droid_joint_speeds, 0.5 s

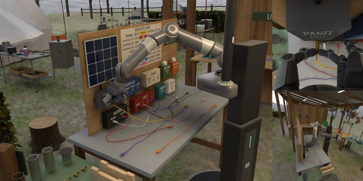R joints -43 60 38 77 123 -64 23, 465 629 219, 47 11 -88, 23 -97 0, 5, tips 0 -17 159, 30 94 177, 0 12 161, -30 94 177. Torso joints 898. Base. Camera -923 1364 851, 78 -53 -33, -57 -82 -4

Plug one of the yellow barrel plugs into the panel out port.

[0.03, -0.01, 0.00, 0.01, 0.00, 0.01, -0.02, 1.00, 0.000, 0.020, -0.014, 0.000, 0.000, 0.000, 0.000, -0.027, -0.024, 0.000, 0.000, 0.000, 0.000, 0.000, 0.000, 0.000]
